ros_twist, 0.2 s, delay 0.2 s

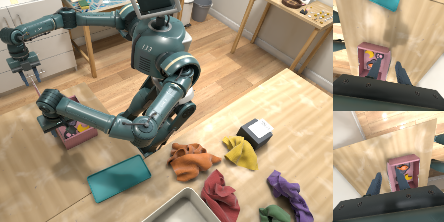R 579 -144 204, -2 16 -99, -99 -11 0, 39. L 542 175 204, 2 -18 -98, 99 12 0, 39. Base. Camera 529 787 985, -39 -51 -76, -86 51 10

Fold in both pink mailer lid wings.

right_twist: {linear: {x: 0.000, y: -0.001, z: -0.010}, angular: {x: 0.00, y: 0.00, z: 0.00}}
right_gripper: {position: 0.000}
left_twist: {linear: {x: 0.000, y: -0.002, z: -0.012}, angular: {x: 0.00, y: 0.00, z: 0.00}}
left_gripper: {position: 0.000}
cmd_vel: {linear: {x: 0.000, y: 0.000}, angular: {z: 0.00}}
